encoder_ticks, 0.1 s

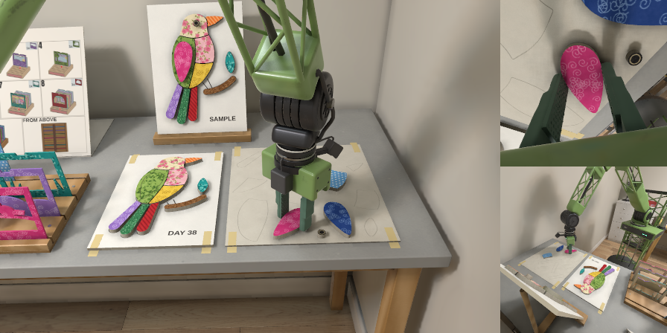R joints 5 50 98 0 32 18, 899 -80 6, 0 0 -100, -40 -91 0, 40. Torso joints 628. Camera 358 -220 503, 77 31 -56, 35 -94 -4
2110,2617,3161,2049,2414,2256,40,628

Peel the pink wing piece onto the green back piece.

2103,2610,3161,2049,2421,2246,35,628
